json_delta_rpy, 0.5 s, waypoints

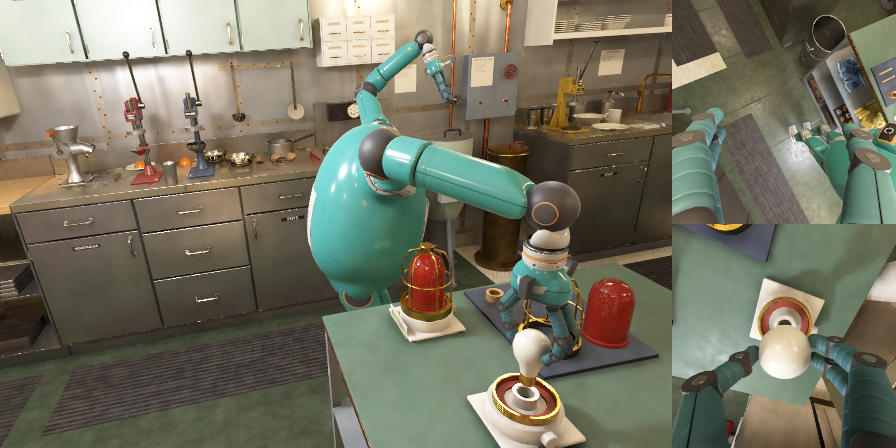R 181 -733 164, -1 0 -100, 57 -82 -1, 50, tips 0 -34 145, 12 33 146, -12 33 146. L 310 423 438, 34 -28 -90, -29 -94 18, 126, tips 0 75 145, 12 -74 147, -12 -74 147. Base. Camera -107 -1308 617, -2 93 -37, 100 0 -6

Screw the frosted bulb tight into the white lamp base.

{"right": {"position": {"x": 0.9, "y": -0.7, "z": -24.0}, "rotation": {"roll": -0.1, "pitch": 0.0, "yaw": 0.1}, "grip": 0.28, "thumb": {"thumb_x": 0.0, "thumb_y": 10.8, "thumb_z": -2.0}, "index": {"index_x": 0.0, "index_y": -8.7, "index_z": -1.6}, "middle": {"middle_x": 0.0, "middle_y": -9.0, "middle_z": -1.8}}, "left": {"rotation": {"roll": 0.1, "pitch": 0.2, "yaw": 0.1}}, "base": {"forward": -0.1, "left": 0.3, "turn_left": 0.0}}
